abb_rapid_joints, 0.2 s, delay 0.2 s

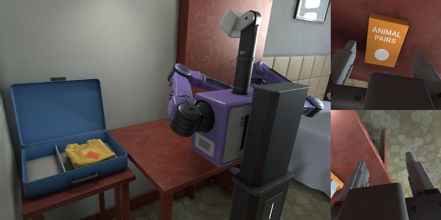R joints 124 109 86 128 -6 -164 106, 300 -450 232, 0 0 -100, -17 -99 0, 60. L joints 116 -20 80 95 -38 -81 139, 215 -196 117, -7 -1 -100, 15 -99 0, 90. Torso joints 621. Base. Camera -493 684 587, 80 -50 -32, -52 -85 4
T_ROB_R: MoveAbsJ [123.7,108.9,85.7,127.7,-6.4,-164.3,105.6], vmax, fine, tool0;
T_ROB_R: g_MoveTo 60.1;
T_ROB_L: MoveAbsJ [116.3,-20.5,80.1,94.7,-38.5,-80.7,139.1], vmax, fine, tool0;
T_ROB_L: g_MoveTo 89.5;
Set_torso [620.6];
Set_base [0.0,0.0,0.0];

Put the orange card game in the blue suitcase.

T_ROB_R: MoveAbsJ [123.6,108.9,85.8,127.7,-6.3,-164.3,105.7], vmax, fine, tool0;
T_ROB_L: MoveAbsJ [114.7,-21.2,78.1,95.2,-41.0,-78.4,138.5], vmax, fine, tool0;
Set_base [0.1,0.0,0.0];
